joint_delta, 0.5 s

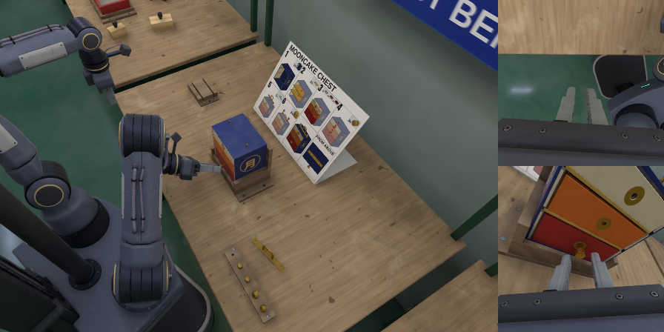R joints -47 57 -1 111 -87 80 109, 459 -59 77, 70 -60 -38, -26 -72 65, 29. L joints -16 -1 -9 99 -20 85 -15, 363 270 260, 0 0 -100, -42 -91 0, 16. Torso joints 493. Base. Camera 27 -556 1023, 44 36 -82, 64 -77 0

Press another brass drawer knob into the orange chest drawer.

R518382575542629477323500 L500501500499500500500500
